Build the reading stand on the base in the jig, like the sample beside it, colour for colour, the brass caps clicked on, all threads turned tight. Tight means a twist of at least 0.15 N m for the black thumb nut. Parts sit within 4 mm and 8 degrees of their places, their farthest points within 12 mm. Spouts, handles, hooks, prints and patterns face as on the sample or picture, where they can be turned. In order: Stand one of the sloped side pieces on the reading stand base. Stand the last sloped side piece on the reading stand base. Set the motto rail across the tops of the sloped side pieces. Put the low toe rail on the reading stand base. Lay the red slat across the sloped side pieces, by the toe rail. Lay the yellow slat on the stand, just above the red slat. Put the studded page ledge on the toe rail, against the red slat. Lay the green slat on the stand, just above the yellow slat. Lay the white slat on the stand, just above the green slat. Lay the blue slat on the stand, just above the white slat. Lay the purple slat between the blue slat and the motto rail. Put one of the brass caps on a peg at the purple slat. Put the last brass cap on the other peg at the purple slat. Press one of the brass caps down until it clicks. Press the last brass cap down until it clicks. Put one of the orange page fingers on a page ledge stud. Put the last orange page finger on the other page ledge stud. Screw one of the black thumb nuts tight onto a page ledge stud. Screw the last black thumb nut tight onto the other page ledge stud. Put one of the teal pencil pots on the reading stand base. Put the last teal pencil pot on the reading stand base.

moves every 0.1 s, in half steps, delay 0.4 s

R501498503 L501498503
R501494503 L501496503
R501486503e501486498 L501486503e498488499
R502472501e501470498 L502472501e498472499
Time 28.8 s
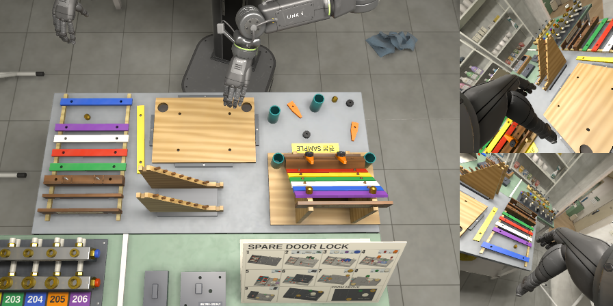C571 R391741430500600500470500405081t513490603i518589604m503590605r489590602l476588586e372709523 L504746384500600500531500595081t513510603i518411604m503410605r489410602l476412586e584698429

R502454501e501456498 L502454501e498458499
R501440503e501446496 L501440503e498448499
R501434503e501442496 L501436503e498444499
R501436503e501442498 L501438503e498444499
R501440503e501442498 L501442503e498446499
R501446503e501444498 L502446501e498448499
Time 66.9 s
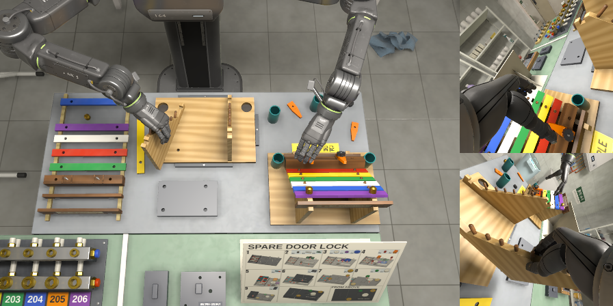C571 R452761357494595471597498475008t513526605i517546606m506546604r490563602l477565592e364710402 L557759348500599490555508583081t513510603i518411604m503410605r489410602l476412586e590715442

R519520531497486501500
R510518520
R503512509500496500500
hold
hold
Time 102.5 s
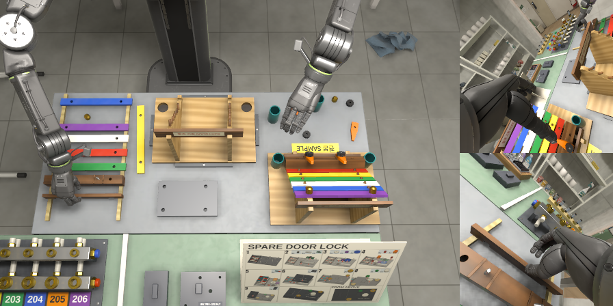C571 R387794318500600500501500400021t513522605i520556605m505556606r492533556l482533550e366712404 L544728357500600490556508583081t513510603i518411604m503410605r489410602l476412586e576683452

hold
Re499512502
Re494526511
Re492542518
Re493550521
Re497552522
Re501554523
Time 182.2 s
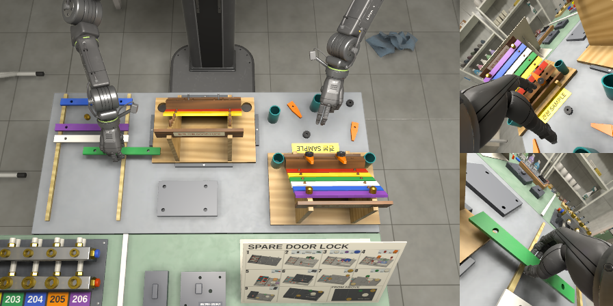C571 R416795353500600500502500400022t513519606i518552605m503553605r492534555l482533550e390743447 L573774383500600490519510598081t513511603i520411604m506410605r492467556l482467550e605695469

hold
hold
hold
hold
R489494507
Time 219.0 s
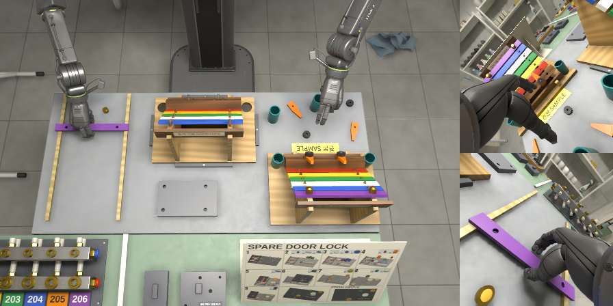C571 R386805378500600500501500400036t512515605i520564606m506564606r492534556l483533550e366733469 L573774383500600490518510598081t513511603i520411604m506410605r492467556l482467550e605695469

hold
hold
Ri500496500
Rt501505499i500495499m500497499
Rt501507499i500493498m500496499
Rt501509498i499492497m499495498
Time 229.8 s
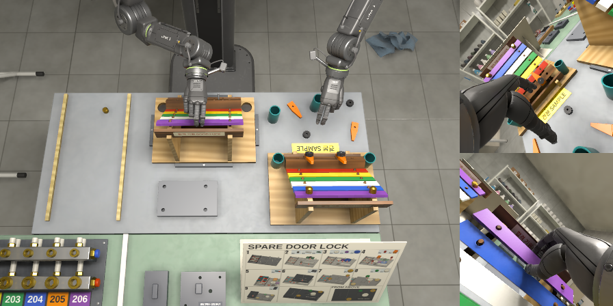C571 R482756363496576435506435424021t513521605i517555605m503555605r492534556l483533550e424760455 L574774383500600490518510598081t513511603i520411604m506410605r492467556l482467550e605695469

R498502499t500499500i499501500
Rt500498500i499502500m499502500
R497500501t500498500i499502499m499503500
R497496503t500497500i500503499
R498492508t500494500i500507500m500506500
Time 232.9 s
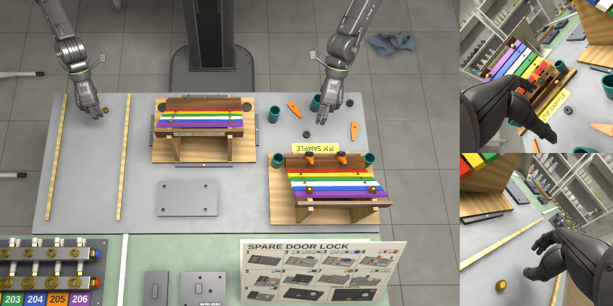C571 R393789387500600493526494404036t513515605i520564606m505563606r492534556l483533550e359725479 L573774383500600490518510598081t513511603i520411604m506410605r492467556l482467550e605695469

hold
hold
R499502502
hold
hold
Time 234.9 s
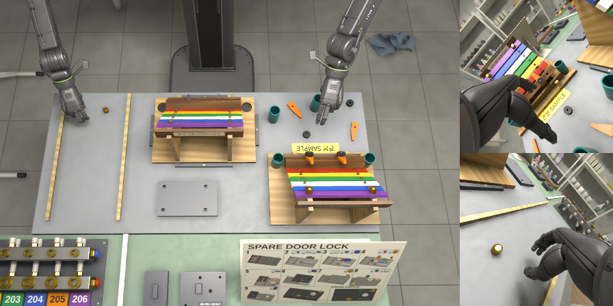C571 R380799390500600500528500404028t513520604i520560605m505561605r492534555l483533550e358724478 L573774383500600490518510598081t513511603i520411604m506410605r492467556l482467550e605695469

R544502520
R527508513500500500500
R514508509
hold
hold
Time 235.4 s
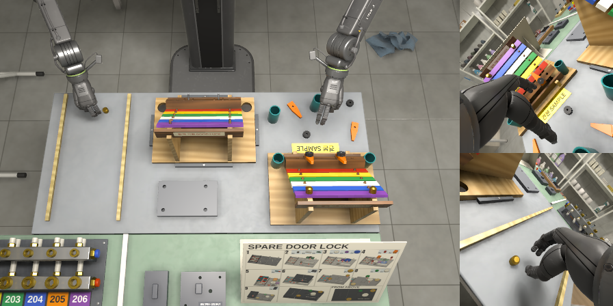C571 R391798395500600500527500404028t512520604i520560605m506560605r492534556l482533550e358725481 L573774383500600490518510598081t513511603i520411604m506410605r492467556l482467550e605695469

hold
R499500502
hold
hold
R499506502
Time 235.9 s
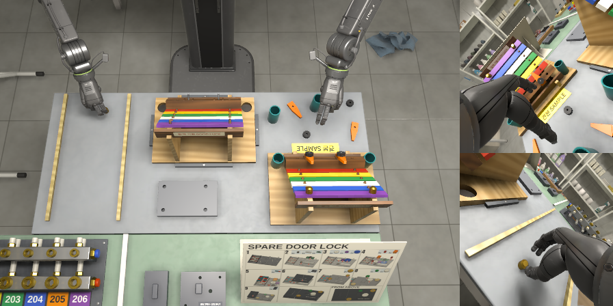C571 R395800396500600500527500404029t512519604i520561605m506560605r492534556l482533550e359727482 L573774383500600490518510598081t513511603i520411604m506410605r492467556l482467550e605695469

R499512502
R499522502
R501530503
R501536503
R501536503
R500528500
R500520500
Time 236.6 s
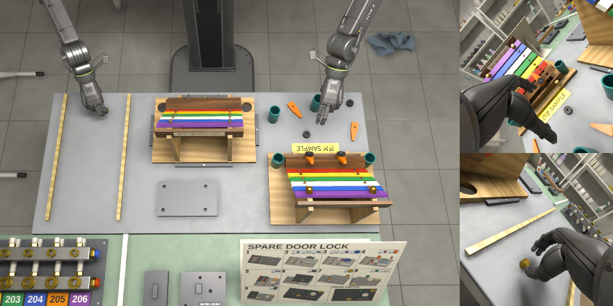C571 R394802396500600500527500404029t512519604i520561605m506560605r492534556l482533550e360728481 L573774383500600490518510598081t513511603i520411604m506410605r492467556l482467550e605695469

R500512500
R499506502
hold
hold
Rt501502500i500498500m500497500
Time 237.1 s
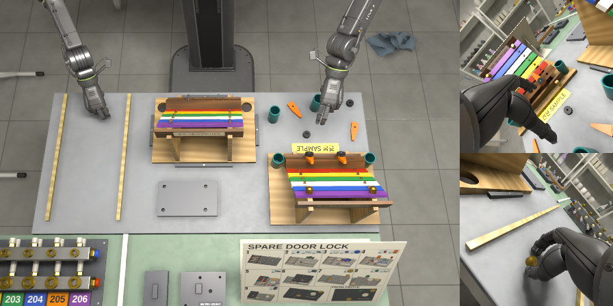C571 R395808396500600500527500404029t512519604i520561605m506560605r492534556l482533550e362732481 L573774383500600490518510598081t513511603i520411604m506410605r492467556l482467550e605695469

Rt501508500i500492500m500492500
Rt500505500i500495500m500496500
Rt500506499m499498499r500500499l500500499
Rt500499500i500498500m500498500r500500499
Rt500502500i500495500m500496500r500500501
Rt500502501r500500501
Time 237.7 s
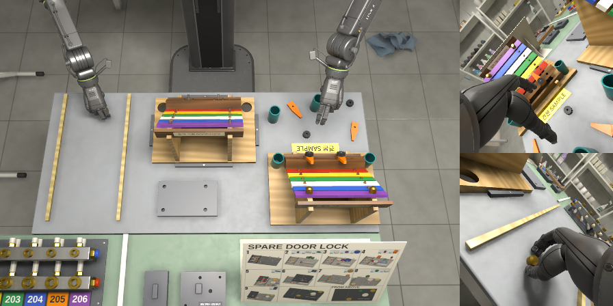C571 R395808396500600500527500404024t513521604i520558605m506557605r492534556l482533550e362732481 L573774383500600490518510598081t513511603i520411604m506410605r492467556l482467550e605695469

Ri500496500m500498500
Rt500504499i500499499m500498499r500500499
Rt501510496i499496498m499495498r500500497l501500498
Rt501515494i499494497m499493496
Rt501514495r500500497
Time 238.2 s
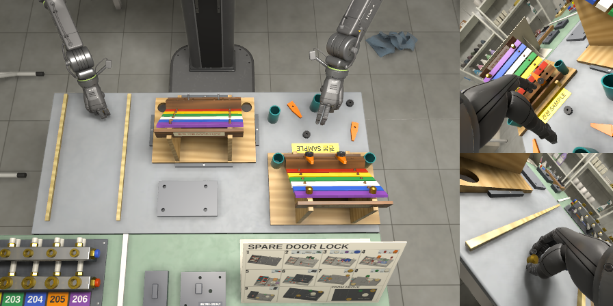C571 R395808396500600500527500404015t513525605i520551605m506552605r492534556l482533550e362732481 L573774383500600490518510598081t513511603i520411604m506410605r492467556l482467550e605695469

Rt500511497m500493498l501500498
Rt500508498i499495499m500494498r500500498
Ri499496499r500500498l500500498
Rr500500498l500500498
Rr500500498
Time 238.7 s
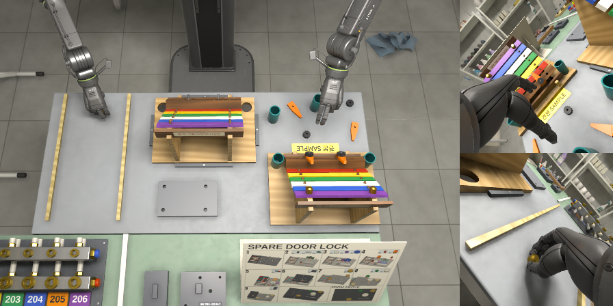C571 R395808396500600500527500404011t513528603i520550604m505552604r492534553l482533548e362732481 L573774383500600490518510598081t513511603i520411604m506410605r492467556l482467550e605695469

hold
R499498502m500495498r500501498l500501499
R499496502
R499494502
R499492502
R499488502
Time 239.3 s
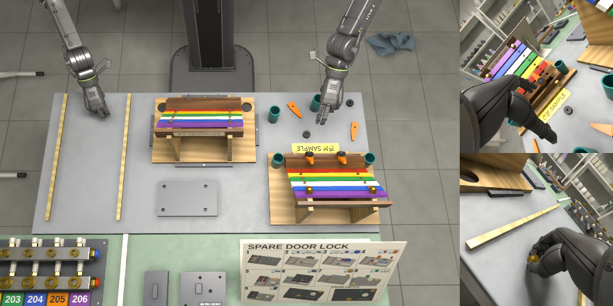C571 R395808396500600500527500404012t513526604i520550605m505552605r492533549l482533545e362732481 L573774383500600490518510598081t513511603i520411604m506410605r492467556l482467550e605695469

R502482501r499501499l500501499
R511464497498500499500
R525446493494500500500
R550428487484500499500
R574416479475500500500
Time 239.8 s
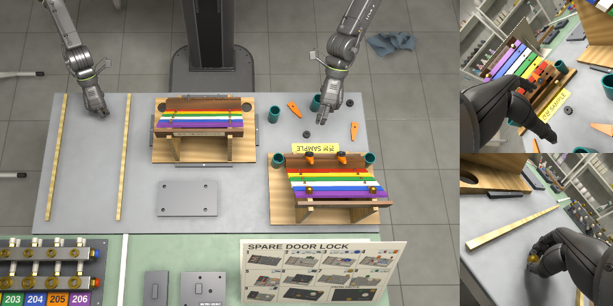C571 R395807396500600500527500404012t513526604i520550605m505552605r492534548l482534544e362732481 L573774383500600490518510598081t513511603i520411604m506410605r492467556l482467550e605695469

R593410473465500499500
R602406469456500499500t499510497m500494498r500501499
R607406467452500499500t499511497
R610406465452500499500t500513496i499495499m500493497
R611408466450500499500t501514495i499494498m500492496
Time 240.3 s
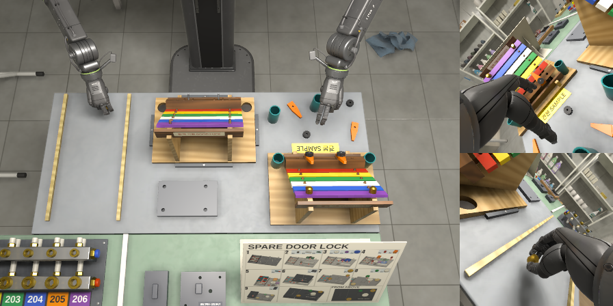C571 R403796393500600491527492404012t513526604i520550605m505552605r491535547l482535543e361731482 L573774383500600490518510598081t513511603i520411604m506410605r492467556l482467550e605695469

R614410465450500499500
R614410465450500499500
R613412462450502499500
R613414462450502499500e609570474
R611418460452500499500e613560469
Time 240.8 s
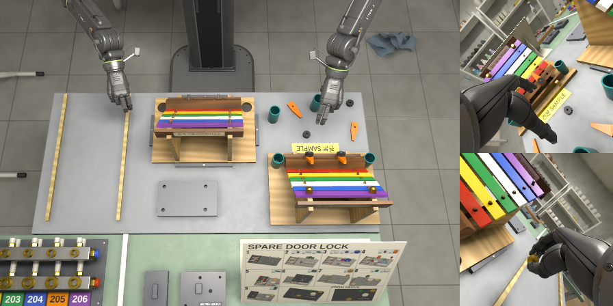C571 R424778385500592461528463411011t512527604i520549605m505552605r491536547l482535543e371744484 L573774383500600490518510598081t513511603i520411604m506410605r492467556l482467550e605695469

R607424460456500499500e610548464
R599432460463500499500e606538462
R580448460473500500500
R560468464
R536484472492498499500
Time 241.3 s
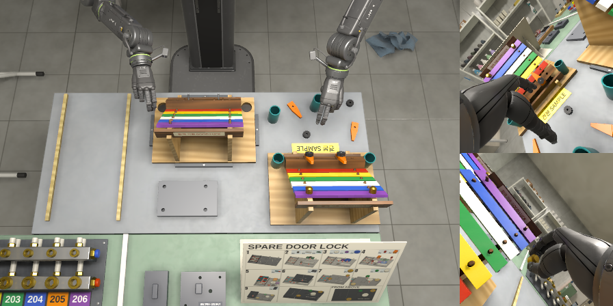C571 R446761377500575434527436428011t512527604i520549605m505552605r491536547l482535543e391759480 L574774383500600490518510598081t513511603i520411604m506410605r492467556l482467550e605695469

R517496480
R505502491
hold
hold
hold
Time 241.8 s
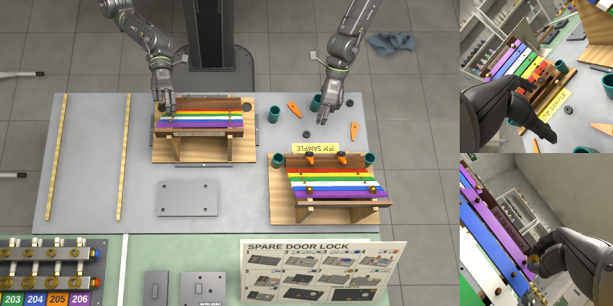C571 R460752369500565424527426438011t512527604i520549605m505552605r491536547l482535543e407764473 L574774383500600490518510598081t513511603i520411604m506410605r492467556l482467550e605695469

hold
hold
R496500501
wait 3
R497500503496502501500
R496502505493502502500
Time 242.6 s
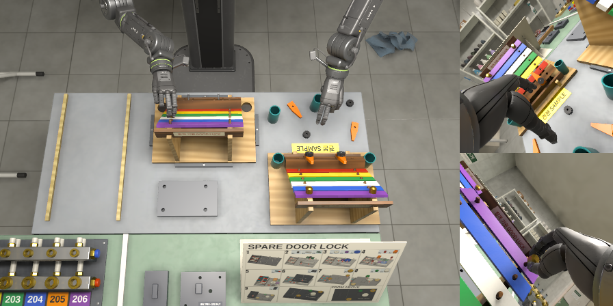C571 R460753368501564424527426438011t512527604i520549605m505552605r491536547l482535543e408764472 L574774383500600490518510598081t513511603i520411604m506410605r492467556l482467550e605695469

R497504503489504501500t502514496
R499506502489502501500
R499508497491502501500
R499508496t501512496i499496499m500493497
R497512491t501510497i500498499m500494498
R497512489
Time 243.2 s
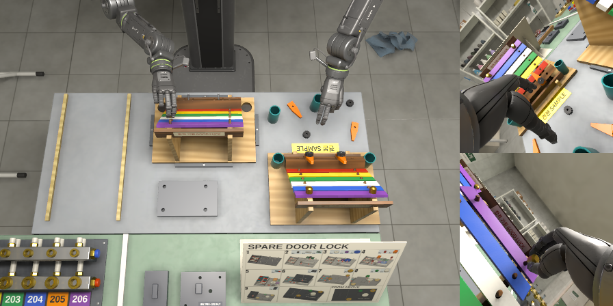C571 R460753368500562422527425440011t512527604i520549605m505552605r491536547l482535543e409764473 L574774383500600490518510598081t513511603i520411604m506410605r492467556l482467550e605695469

R499510489i499497499
R499508491t500509497
hold
hold
hold
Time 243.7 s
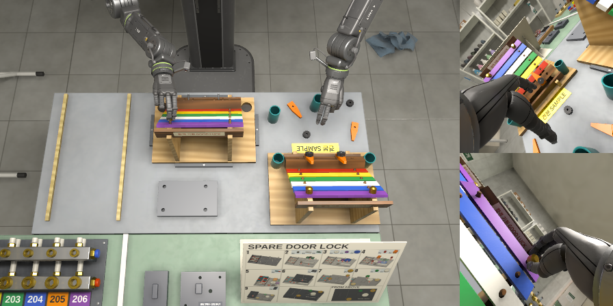C571 R460755366499559419527423443012t513527604i520550605m506552605r491536547l482535543e412765475 L574774383500600490518510598081t513511603i520411604m506410605r492467556l482467550e605695469

hold
hold
Le500514506
Le501526511
Le501532515
Le501530515
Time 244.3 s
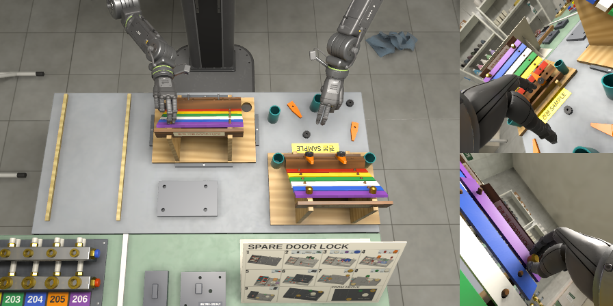C571 R460756365499559419527423443012t513527604i519551605m506552605r491536547l482535543e413765474 L574774383500600490518510598081t513511603i520411604m506410605r492467556l482467550e605695469

Le500536515
Le500534515
Le499536516
Le498534514
Le496540518
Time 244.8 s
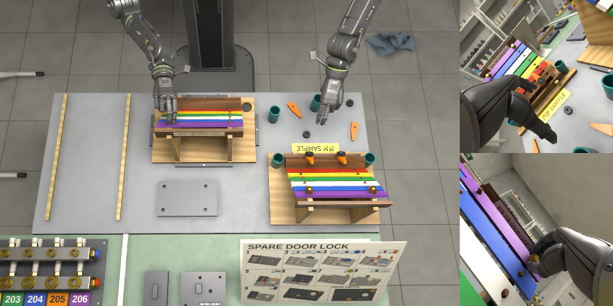C571 R460756365499559419527423443012t513527604i519551605m506552605r491536547l482535543e412765474 L574774383500600490518510598081t513511603i520411604m506410605r492467556l482467550e605701472

Le495544517
Le493548517
Le490552518
Le488558519
L499498502e482568524
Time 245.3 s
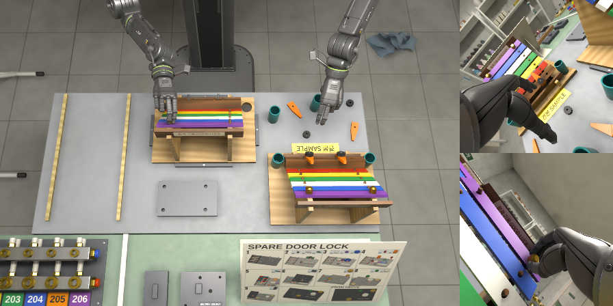C571 R460756365499559419527423443012t513527604i519551605m506552605r491536547l482535543e413765474 L573774383500600490519509598081t513511603i520411604m506410605r492467556l482467550e605708475

Le474580523
Le464592522
Le453602523
Le450596518
hold
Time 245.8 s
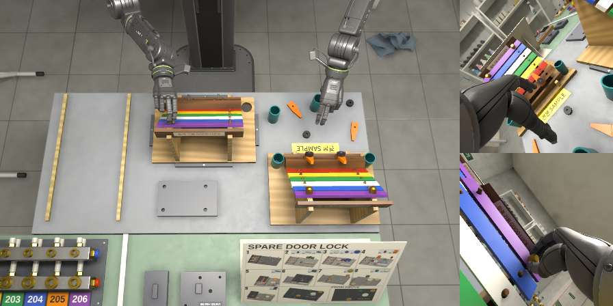C571 R460756365499559419527423443012t513527604i519551605m506552605r491536547l482535543e412765474 L573774383500600490519510598081t513511603i520411604m506410605r492467556l482467550e602719479

hold
hold
hold
hold
Rt499507498i500497499 L502498513500502500500t500498500i500504501m500502500
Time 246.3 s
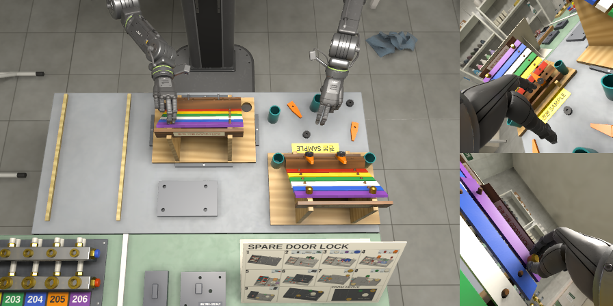C571 R460756365499559419527423443012t513527604i519551605m506552605r491536547l482535543e412765474 L573774383500600490519510598081t513511603i520411604m506410605r492467556l482467550e596733482

R497500501t500503499i500499500m500497499 L504500527501506498500t500493501i500510501m500507500
Rt500499500i500501500m500501500 L510502541501518498500t500488501i500514501m500512500
R499498504t500499500 L513504552503528497500t500485501i500512500m500512500
R498496506t500498500i500502500m500502500 L517504560503538497500t500487500i500511500m500512500
R499494510t500498500i500502500m500502500 L520506563505546497500t500488500i500511500m500512500e531442535
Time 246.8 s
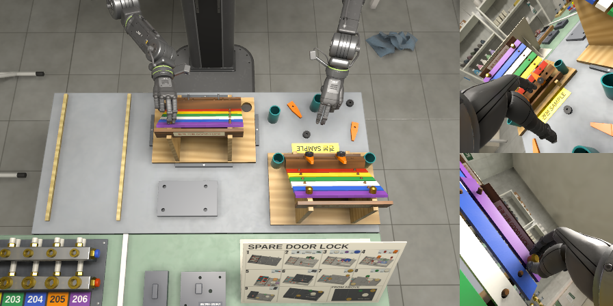C571 R460756365499559419527423443012t513527604i520551605m506552605r491536547l482535543e412765474 L574774384500600490519510598081t513509604i520414605m505412605r492467556l482467550e595734483

R498486518t500496500i500505500m500505500r500500501 L522506564505550497500t500488500i500511500m500512500e528444532
R495482530t500494500i500507500m500506500l501498502 L524508564505552497500t500495500i500505500m500510500e521454528
R477482541503500499500i500506500r500498505l500498505 L526508565503552497500t500497500i500504500m500505500e515466526
R451490548509500499500r500499503l500499503 L530510564503552497500t500497500m500503500
R419502550520502498500r500499505l500500502 L533514561503552497500t500491499i500506499m500504499r500500499l500500499
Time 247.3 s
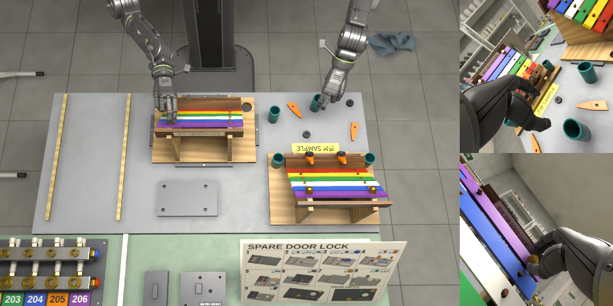C571 R460756365499559419527423443018t513524604i520553605m506555605r491536547l482535543e412765474 L577775394500600492540507591044t513489605i520434606m505431605r492467556l482467550e601726490

R396514551532502498500t500499501i500501500l501500501 L537518556505554497500t500499500i500501500m500501500l501500500
R379524550541502496500r500499504 L540524546505554497500t500501500i500499500
R372530547547502496500m499500500r500500502l500500501e358426518 L543530537505554497500t500502500
R368532544549502497500l500500501 L543538522505554497500
R365534543551502497500r500500501l500500501 L541546509505552497500e486528443
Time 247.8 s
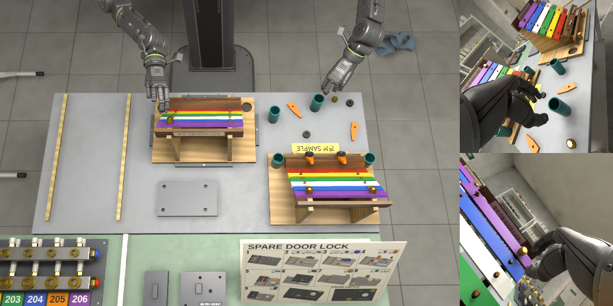C571 R450755374499566425526427436030t513519604i520560605m506561605r492534553l482533547e400763480 L584778407500600495571504570026t513480604i520442605m505441605r492467555l482467550e604719496

R365536543551502497500l500500501 L535556496505550497500e482528429
R363536541551502499500l500500501 L526566489504544499500e479528422
R365536541551504499500l500500501 L516568490503532499500e479524433
R368536540551504499500l501500501 L508568494e482520450
R373534537547504498500 L503552499e487514469
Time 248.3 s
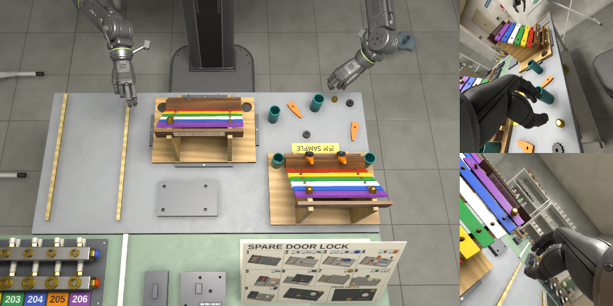C571 R427761383500585447524448418030t513518605i520561605m505561606r492534555l482533548e378751483 L592785411500600498590501544030t513482604i520439605m505440605r492467555l483467550e602723491

R382530534540504498500 L502538501
R400526531532504498500
R419520525521502498500 L499510502
R444514518
R465508512506500500500
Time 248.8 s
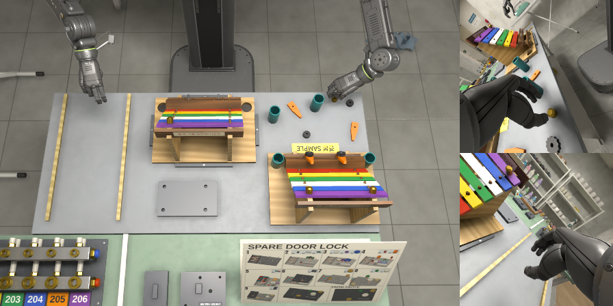C571 R402770391500597477522478405030t513518605i520561605m505561606r492534556l482533550e358726486 L594798410499600500596501528030t513482604i520439605m505440605r492467555l483467550e599728479

R481504509
hold
hold
hold
hold
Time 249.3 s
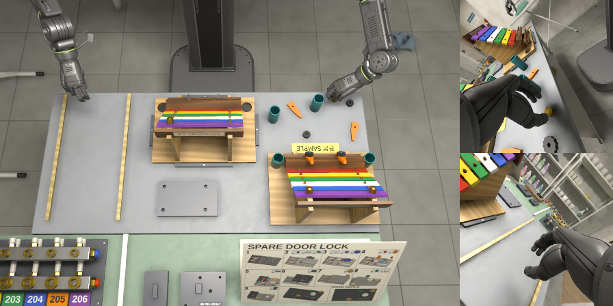C571 R389773395501599489521489403030t513518605i520561605m505561606r492534556l482533550e352709486 L594800410500600500596500527030t513482604i520439605m505440605r492467555l483467550e598729478

hold
hold
R501498503 L502498501
hold
hold
R501500503
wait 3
L499504502
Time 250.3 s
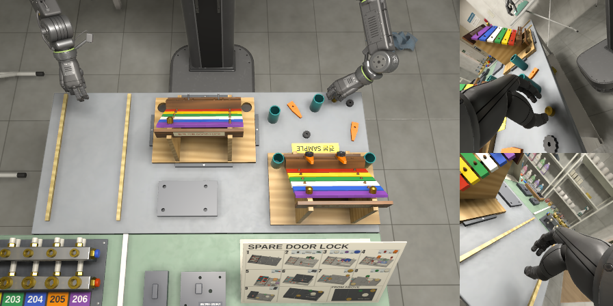C571 R388774395501599490521490403030t513518605i520561605m505561606r492534556l482533550e352708486 L595800410500600500596500528030t513482604i520439605m505440605r492467555l483467550e598729478

L499512502
L499522504
L501532504
L499536504
L499536502
L499528502
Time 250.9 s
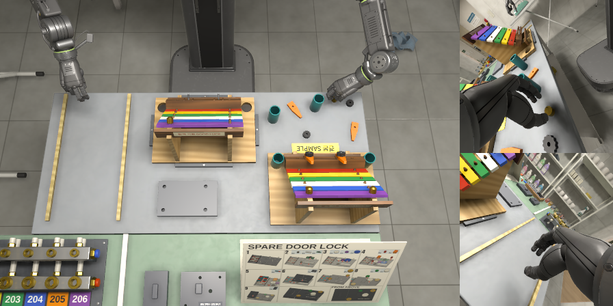C571 R388774395501599490521490403030t513518605i520561605m505561606r492534556l482533550e352708486 L595801410500600500596500528030t513482604i520439605m505440605r492467555l483467550e597729478

L499520502
L499512502
hold
hold
hold
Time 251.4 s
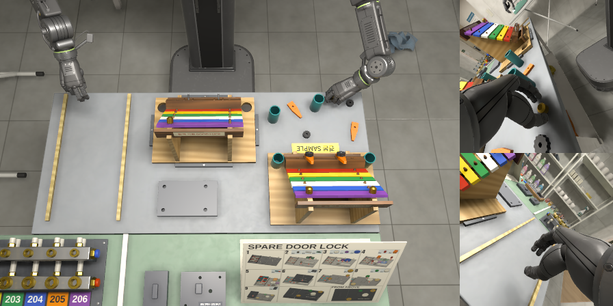C571 R388774395501599490521490403030t513518605i520561605m505561606r492534556l482533550e352708486 L595807410500600500596500528030t513482604i520439605m505440605r492467555l483467550e595733476

hold
Lt500495500i500506500m500506500
Lt500489500i500511500m500511500
Lt500496500i500502500m500502500
Lt501491498i500504499m500504498r500499499l500500498
Lt500501500i500504500m500504500r500500501l499500500
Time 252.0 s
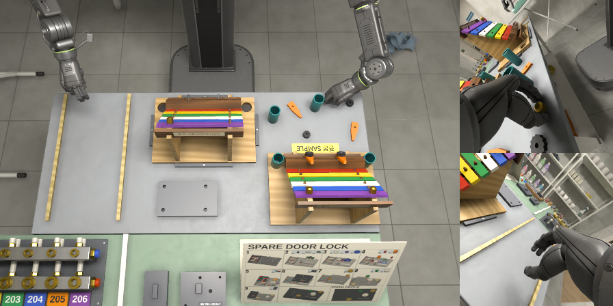C571 R388774395501599490521490403030t513518605i520561605m505561606r492534556l482533550e352708486 L595809410500600500596500528028t513481604i520441605m505441605r492467555l483467550e594734475

Lt500496499i500505499m500504499r500499500
Lt500490497i499506498m499506498r500500498l500499499
Lt501483494i499506497m499506497
Lr500500498l501499498
Lt501486495i499506498m500506497r500500498l501500498
